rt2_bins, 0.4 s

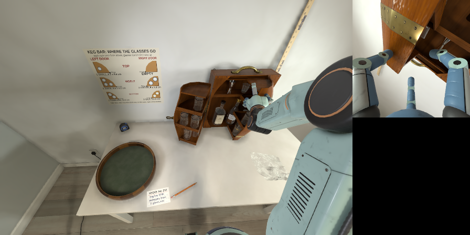R 603 -261 433, 91 -42 0, 42 91 0, 87, tips 0 -52 146, 45 26 147, -45 25 147. Base. Head -3 43. Camera 53 206 784, 73 -4 -68, -5 -100 0

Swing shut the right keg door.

0 130 130 128 128 128 128 100 128 128 129 128 128 128 128 128 128 128 128 128 128 128
